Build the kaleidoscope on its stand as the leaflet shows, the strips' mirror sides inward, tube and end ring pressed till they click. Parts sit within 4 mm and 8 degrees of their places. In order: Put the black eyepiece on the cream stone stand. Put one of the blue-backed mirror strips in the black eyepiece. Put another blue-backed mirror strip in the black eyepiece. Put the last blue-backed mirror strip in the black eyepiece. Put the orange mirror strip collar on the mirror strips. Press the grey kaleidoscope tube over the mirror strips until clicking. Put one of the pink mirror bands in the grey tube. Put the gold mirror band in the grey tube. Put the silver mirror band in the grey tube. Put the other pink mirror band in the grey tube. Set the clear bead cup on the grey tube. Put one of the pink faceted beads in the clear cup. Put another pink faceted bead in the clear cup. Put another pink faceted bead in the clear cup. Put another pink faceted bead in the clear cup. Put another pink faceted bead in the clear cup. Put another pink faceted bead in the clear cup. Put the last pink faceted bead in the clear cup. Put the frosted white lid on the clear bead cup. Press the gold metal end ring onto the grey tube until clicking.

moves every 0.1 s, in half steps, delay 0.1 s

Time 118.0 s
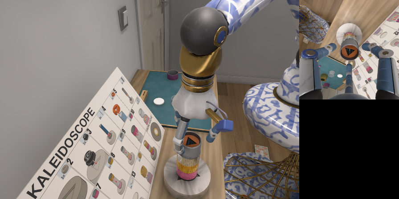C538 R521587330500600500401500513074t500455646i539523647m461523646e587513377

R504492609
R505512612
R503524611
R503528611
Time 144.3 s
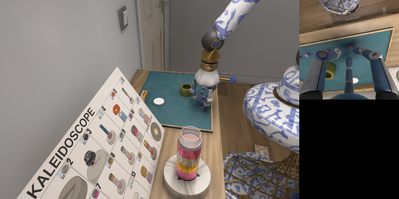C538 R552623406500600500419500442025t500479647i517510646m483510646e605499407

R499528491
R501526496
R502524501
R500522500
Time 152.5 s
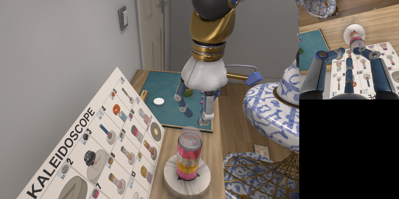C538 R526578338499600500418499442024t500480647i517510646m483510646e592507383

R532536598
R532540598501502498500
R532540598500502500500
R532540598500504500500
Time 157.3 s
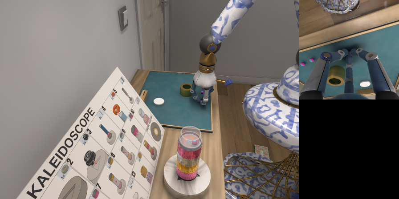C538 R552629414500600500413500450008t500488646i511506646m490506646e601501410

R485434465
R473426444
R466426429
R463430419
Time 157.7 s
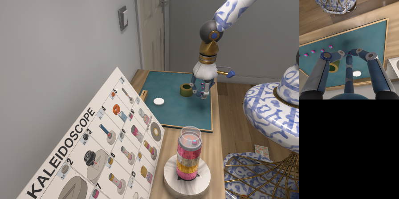C538 R548615405499600500413500450008t500488646i511506646m490506646e608497405

R460436414
R459440411498500499500
R460442410
R458444409
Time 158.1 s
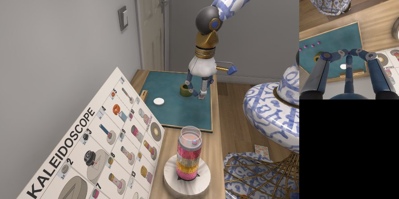C538 R540601388500600500413500450008t500488646i511506646m490506646e609497400

R458444409
R458444409
R459442411
R460442410
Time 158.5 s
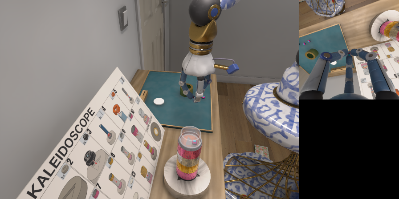C538 R531589369500600500413500450008t500488646i511506646m490506646e604499396

R460444410
R458448409
R456454408i491493495
R456470406
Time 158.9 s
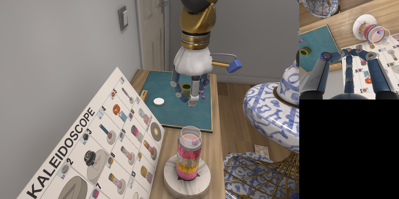C538 R522577350500600500413500450008t500488646i511506646m490506646e595504389

R459488411
R471514437
R482534466
R491528488
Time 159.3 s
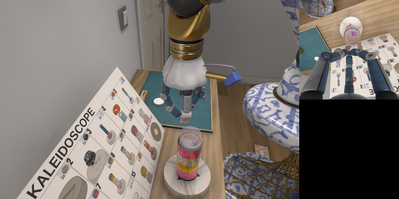C538 R515577334500600501413501450008t500488646i511506646m490506646e584515378

hold
hold
hold
hold
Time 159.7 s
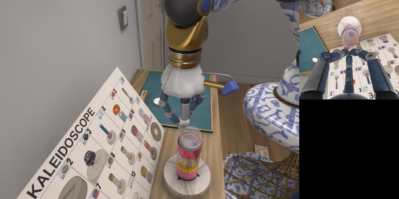C538 R514579333500600500413500450008t500488646i511506646m490506646e583516378

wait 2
R518502498
R531506496
R535512495
R529518495
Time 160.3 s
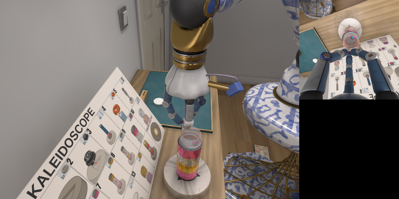C538 R518580333500600500413500450008t500488646i511506646m490506646e585514378

R516514497
hold
hold
hold
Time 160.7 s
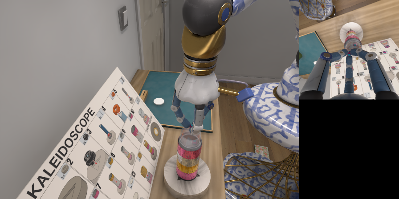C538 R521582332500600500413500450008t500488646i511506646m490506646e588511379

R502500501t500506497i493495496m506496496
Rt500502499i498498499m502499499
Rt500499500i501500500m499500500
Rt500499500i501501500m499501500
Rt500498500i501501500m498501500
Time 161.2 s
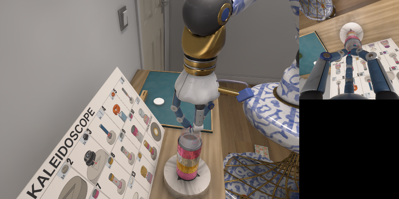C538 R522582332500600500413500450010t500487646i512506646m489507646e588511379

R500498500t500498500i502501500m498501500
Rt500494500i505503500m495503500
hold
Rt500496500m496502500
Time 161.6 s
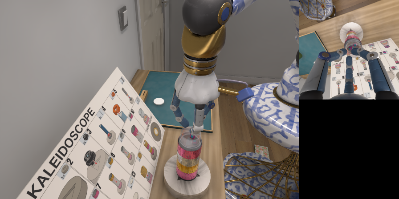C538 R522582332500600500413500450016t500484646i514508646m486508646e588511379

hold
hold
hold
hold
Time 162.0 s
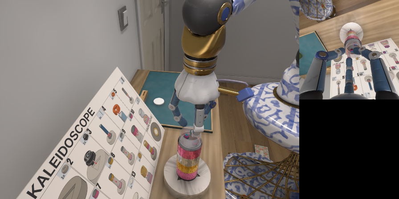C538 R522582332500600500413500450024t500480646i518510646m483510646e588511379

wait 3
R502480507500498500500
R508464520
R519474549500496500500
R530500578501494498500
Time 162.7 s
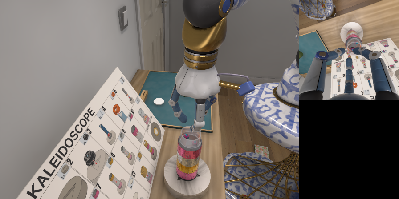C538 R522579334500600500414500449024t500480646i518510647m483510646e589510380

R535522595501490498500
R534536597500490500500
R535546595500490500500
R535550593501490498500
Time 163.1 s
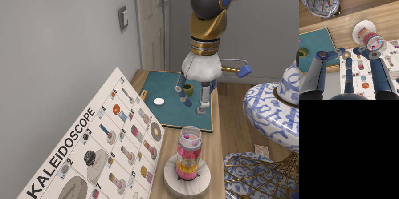C538 R529582351499600500417499444024t500480646i518510646m483510646e599502390

R533550592501490498500
R532550590501490498500
R533550592502490501500
R533552592502490501500
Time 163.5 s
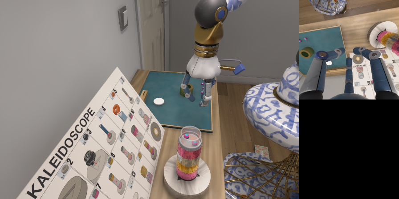C538 R536593371500600499421499438024t500480646i518510646m483510646e606498397

R533550592502490501500
R533550592501490498500
R535550593501490498500
R533552592502488501500
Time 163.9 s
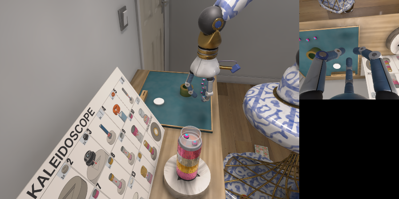C538 R543604390500600499426499432024t500480646i518510646m483510646e611496401

R533552592502490501500
R534550590503490499500
R535548588503492499500
R532546583502492501500
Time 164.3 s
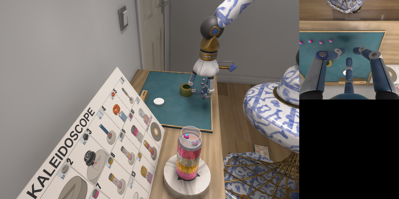C538 R550615409500600500432500427024t500480646i518510646m483510646e610497407

R526538566500494500500
R519526549500496500500
R510512525502498501500
R503504510
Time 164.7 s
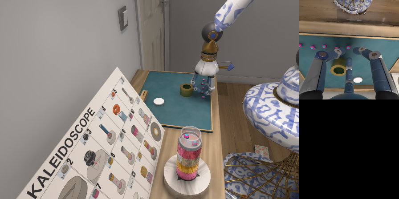C538 R556623423500600499435499424024t500480646i518510646m483510646e608498413

hold
hold
hold
hold
hold
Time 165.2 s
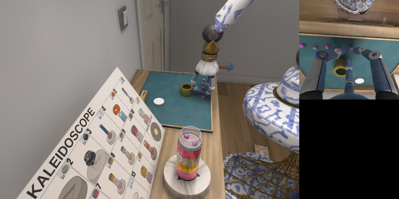C538 R556623425500600500436500423024t500480646i518510646m483510646e608499413

R500512494
R500522489
R499528491
R499526496
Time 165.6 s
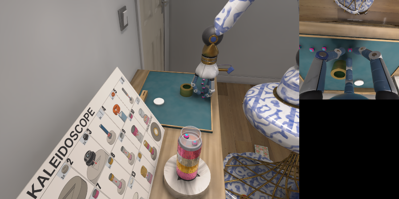C538 R556626423500600500436500423024t500480646i518510646m483510646e606499413

R500524500
R502520501
hold
hold
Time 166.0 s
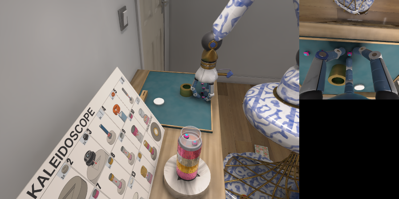C538 R556631423500600500436500423024t500480646i517510646m483510646e603501415

hold
R500502500t500504500i497498500m503498500
R500500500
Rt500504500i497498500m503498500
Rt500504500i496498500m504498500
Rt500504500
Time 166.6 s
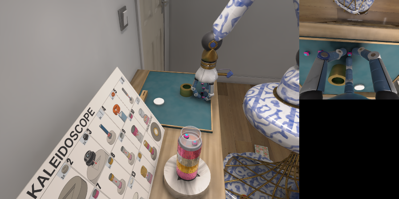C538 R556631423500600500436500423017t500484646i515508646m485509646e603501415

Rt500504500i496498500m504498500
Rt500504500i496498500m504498500
Rt500500501i501500500m502499500
Rt500502499i496498498m504498498
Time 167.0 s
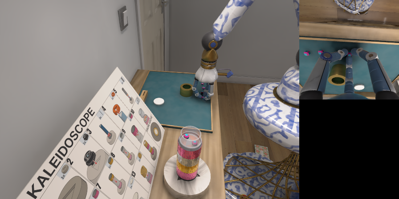C538 R556630423500600500436500423010t500488647i512507647m488507647e603501415

Rt500505496i492496495m508495495
Rt500508495i489494493m510494493
Ri490494494m510494494
Rt500507497m509495495
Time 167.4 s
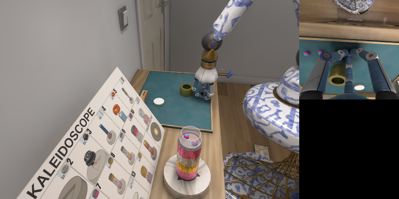C538 R556631423500600500436500423008t500489645i511506645m489506646e603501415

Ri491495495
R500496500
R501484498
R498468495
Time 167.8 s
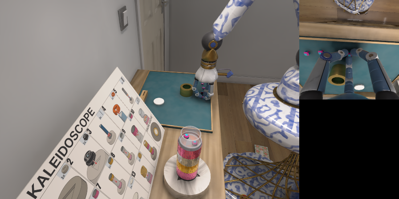C538 R556630423500600500436500423008t500489646i511506645m489506646e603501415

R491452482
R484438467
R475432445500502500500
R468432427
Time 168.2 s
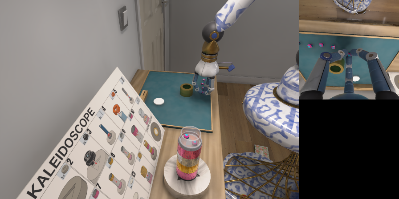C538 R554619418499600500435500424008t500489646i511506645m489506646e609498411

R463436417499502497500
R461440412498504499500
R458444409
R458446409498502499500
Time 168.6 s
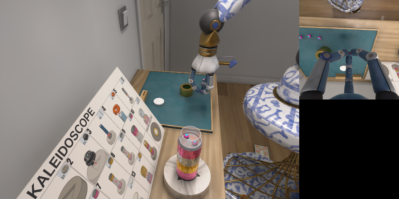C538 R546606401500600501434500425008t500489646i511506645m489506646e613496404

R458450409498502499500
R458450409
R460450408498502499500
R458448409498504499500
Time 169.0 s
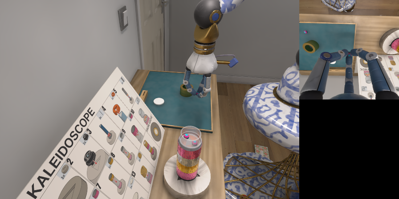C538 R537595382500600500433500426008t500489646i511506645m489506646e609497400

R458450409
R458450409500502500500
R460448410499502502500
R458450409499504502500
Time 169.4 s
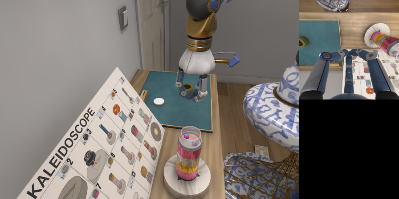C538 R528584363501600501431501428008t500489646i511506645m489506646e601500396

R458452407
R456460406498502499500
R456476406m510496495
R458496413499502502500
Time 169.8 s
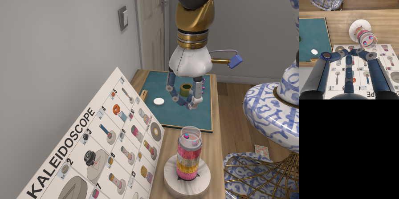C538 R519575343501600500429501429008t500489646i511506645m489506646e590508387

R471520437
R484534467499502502500
R493526489
Ri492494495
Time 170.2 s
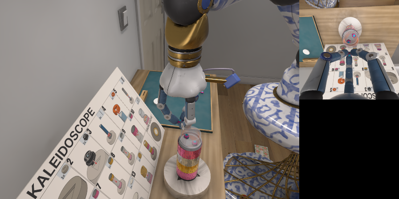C538 R514579332500600500428500430008t500489646i511506645m490506646e581517377

hold
R499500502
hold
hold
hold
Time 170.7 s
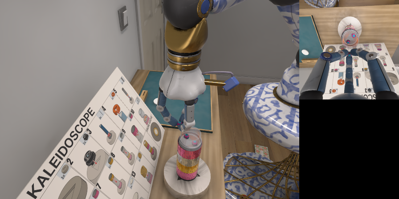C538 R514579332500600500428500430008t500489646i511506645m490506646e581518378

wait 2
R514500496
R527502495
R536502494
R534504493
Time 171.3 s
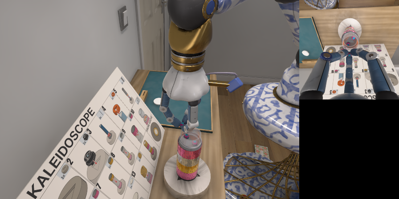C538 R517580331500600500428500430008t500489646i511506645m490506646e583516378

R530510492
R523516493
R514512496i491495496m509495495
hold
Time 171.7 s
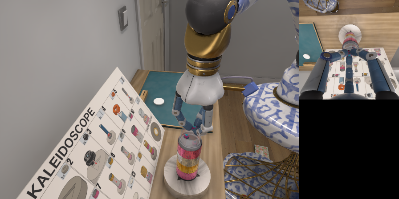C538 R523582329500600500428500430008t500489646i511506645m490506646e587512379

hold
hold
Rt500504498i495497498m505498498
Rt500501500i500500499m501500500
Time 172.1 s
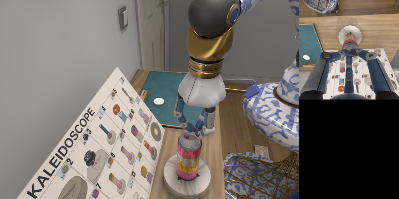C538 R524582329500600500428500430008t500489646i511506646m490506646e587512379

Rt500499500i501500500m499500500
Rt500498500i501501500m499501500
Rt500498500i502501500m498501500
Rt500497500i502501500m498501500
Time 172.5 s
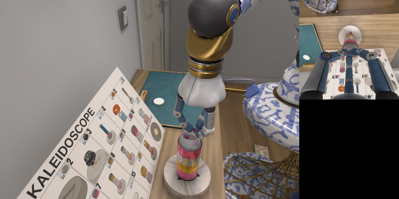C538 R524582329500600500428500430011t500487646i513507646m488507646e587512379

Rt500494500i504503500m495502500
Rm496502500
Rt500496500m496502500
hold
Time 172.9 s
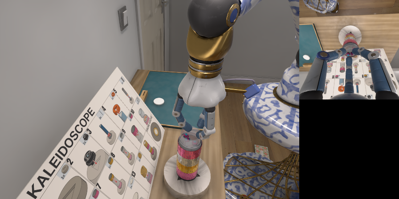C538 R524582329500600500428500430021t500482646i516509646m484509646e587512379

hold
Ri501500500
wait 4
R502478507
R506462519500502500500
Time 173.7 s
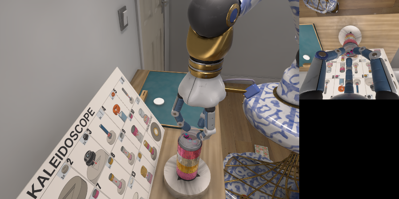C538 R524582329500600500428500430025t500480646i518510646m482510646e587512379

R516470550500506500500
R525492579500510500500
R530512595500514500500
R533528600501514498500
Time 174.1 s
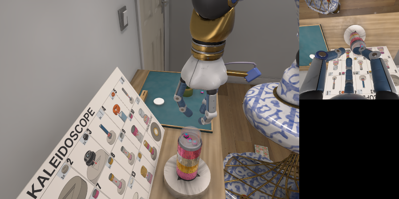C538 R526577339499600500426499433025t500480646i518510646m482510646e593506385

R532538598501514498500
R530540597501514498500
R532542598501516498500
R532542598501516498500
